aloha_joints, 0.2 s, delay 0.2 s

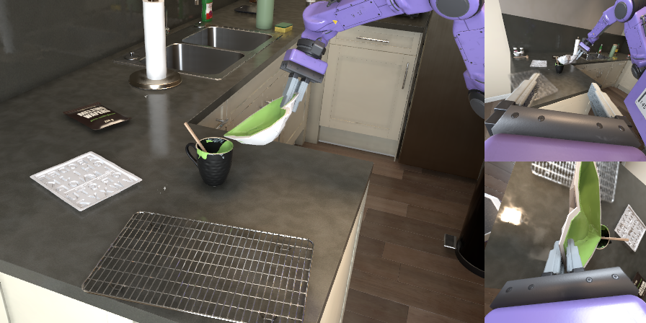R joints 143 -5 -63 106 95 -89 42, 444 -497 210, 44 24 -86, 88 -27 38, 12. L joints 149 91 39 139 -6 -32 115, 393 105 310, 26 -96 -7, -96 -26 -6, 94. Torso joints 782. Camera 985 447 645, -36 -80 -48, -92 39 4
[2.607, 1.584, 0.677, 2.425, -0.106, -0.563, 2.010, 1.00, 2.501, -0.085, -1.098, 1.855, 1.663, -1.554, 0.739, 0.13, 0.782]

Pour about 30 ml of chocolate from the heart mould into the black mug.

[2.607, 1.582, 0.676, 2.425, -0.104, -0.562, 2.009, 1.00, 2.480, 0.199, -1.003, 1.340, 1.528, -1.941, 1.370, 0.10, 0.782]
